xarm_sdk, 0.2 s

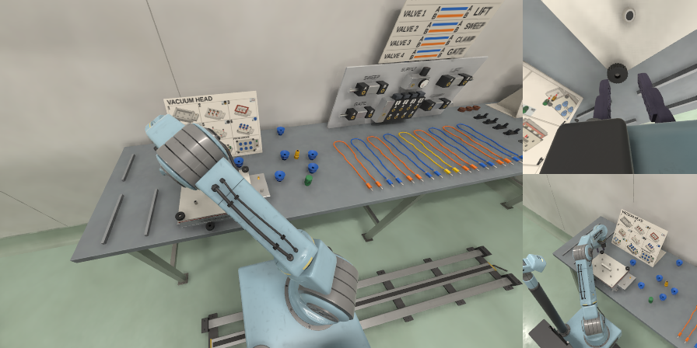R 548 377 102, 0 0 -100, -90 44 0, 36. Base. Camera 17 169 625, 65 -14 -75, -21 -98 0
arm.set_servo_cartesian([548.3, 376.7, 102.0, 180.0, 0.3, -116.1])
arm.set_gripper_position(426)
base.move(0.0, 0.0, 0.0)

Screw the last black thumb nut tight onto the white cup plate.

arm.set_servo_cartesian([527.5, 369.9, 112.0, 180.0, 0.3, -105.1])
base.move(0.0, 0.2, 0.0)
